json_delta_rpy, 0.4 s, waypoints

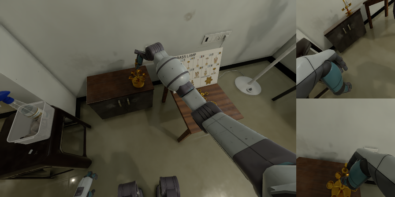R 920 -8 619, 1 40 -91, 100 -3 -1, 5, tips 22 39 153, 24 74 155, 9 56 79. L 200 339 336, -1 0 -100, -100 0 1, 45, tips 21 -25 153, 30 -91 154, 6 -91 154. Base. Head -7 58. Camera 246 -9 1214, 52 -6 -85, -12 -99 0

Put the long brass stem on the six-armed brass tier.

{"right": {"position": {"x": 0.4, "y": 1.0, "z": -54.1}, "rotation": {"roll": 0.2, "pitch": -0.1, "yaw": -0.1}, "grip": 0.00, "thumb": {"thumb_x": 2.4, "thumb_y": 14.0, "thumb_z": -4.0}, "index": {"index_x": 1.7, "index_y": -12.8, "index_z": -4.1}, "middle": {"middle_x": 0.0, "middle_y": -0.8, "middle_z": 0.5}}, "left": {"position": {"x": 0.0, "y": 0.1, "z": 0.0}, "thumb": {"thumb_x": 0.1, "thumb_y": 0.2, "thumb_z": 0.0}}, "base": {"forward": 0.1, "left": 0.0, "turn_left": 0.0}, "head": {"pan": 0.2, "tilt": 0.0}}
